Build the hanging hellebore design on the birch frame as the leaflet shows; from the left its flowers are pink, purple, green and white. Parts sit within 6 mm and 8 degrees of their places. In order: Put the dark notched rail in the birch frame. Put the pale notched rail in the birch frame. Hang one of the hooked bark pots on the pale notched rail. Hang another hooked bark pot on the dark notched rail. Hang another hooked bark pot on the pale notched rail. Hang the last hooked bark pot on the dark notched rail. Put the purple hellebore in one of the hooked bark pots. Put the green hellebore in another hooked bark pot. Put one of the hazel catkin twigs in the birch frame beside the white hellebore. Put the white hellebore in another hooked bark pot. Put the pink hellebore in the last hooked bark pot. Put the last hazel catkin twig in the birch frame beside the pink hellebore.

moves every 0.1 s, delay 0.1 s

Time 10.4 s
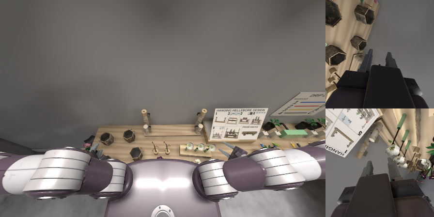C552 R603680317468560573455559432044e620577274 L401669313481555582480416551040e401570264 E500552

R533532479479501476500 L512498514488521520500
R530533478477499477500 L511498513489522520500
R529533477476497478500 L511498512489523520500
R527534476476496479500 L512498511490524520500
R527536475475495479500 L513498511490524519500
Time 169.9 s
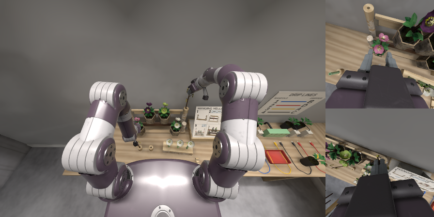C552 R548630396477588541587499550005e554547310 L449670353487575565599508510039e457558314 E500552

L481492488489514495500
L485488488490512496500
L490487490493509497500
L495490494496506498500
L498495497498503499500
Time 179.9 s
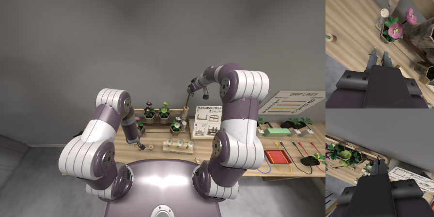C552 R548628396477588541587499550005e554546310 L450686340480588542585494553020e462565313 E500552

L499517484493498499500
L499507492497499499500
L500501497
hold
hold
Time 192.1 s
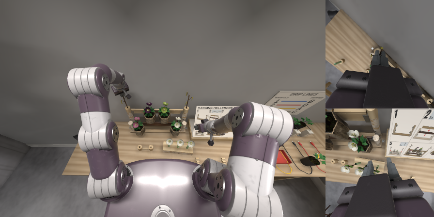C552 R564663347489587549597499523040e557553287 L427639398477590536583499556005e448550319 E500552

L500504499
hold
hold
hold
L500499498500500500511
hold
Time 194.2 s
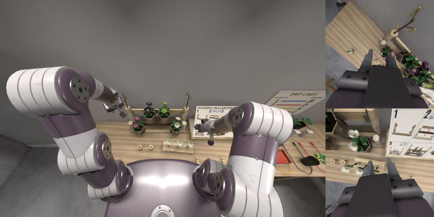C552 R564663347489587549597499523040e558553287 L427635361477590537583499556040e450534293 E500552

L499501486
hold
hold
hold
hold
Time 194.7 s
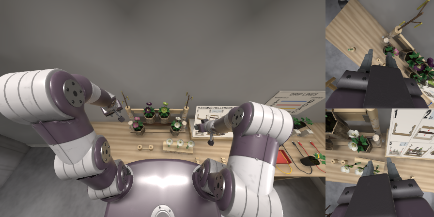C552 R564663347489587549597499523040e557553287 L427636356477590536583499556040e450533289 E500552

hold
hold
hold
hold
hold
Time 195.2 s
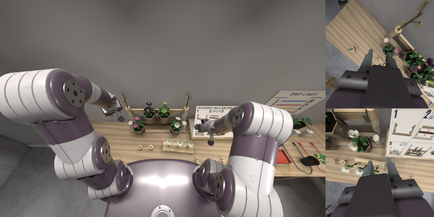C552 R564663347489587549597499523040e557553287 L427636356477590536583499556040e450533289 E500552

hold
hold
hold
hold
hold
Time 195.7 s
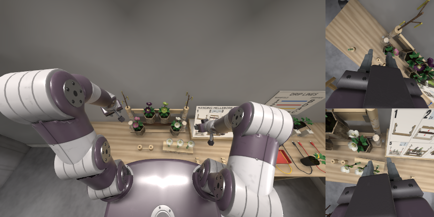C552 R564663347489587549597499523040e557553287 L427636356477590536583499556040e450533289 E500552

done
